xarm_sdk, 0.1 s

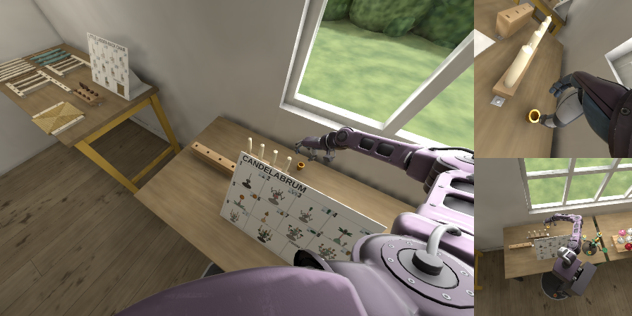R 481 -374 114, -1 0 -100, 85 52 -1, 46, tips 12 10 104, 20 68 105, 5 68 105, -8 34 55, -18 33 50. Base. Camera 121 -18 698, 56 -11 -82, -19 -98 0
arm.set_servo_cartesian([480.8, -374.1, 113.8, -179.3, -0.3, 121.4])
arm.set_gripper_position(481)
arm.move_thumb(12.5, 10.1, 104.2)
arm.move_index(19.8, 68.5, 105.1)
arm.move_middle(5.4, 68.2, 104.9)
arm.move_ring(-8.1, 33.5, 55.4)
arm.move_little(-17.7, 33.3, 49.6)
base.move(0.0, 0.0, 0.0)

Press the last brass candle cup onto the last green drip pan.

arm.set_servo_cartesian([479.7, -381.9, 91.9, -179.7, -0.1, 120.7])
arm.move_thumb(12.6, 9.9, 104.2)
arm.move_index(19.7, 69.0, 105.1)
arm.move_middle(5.4, 68.3, 104.9)
arm.move_ring(-8.2, 33.4, 55.3)
arm.move_little(-18.0, 33.3, 49.4)
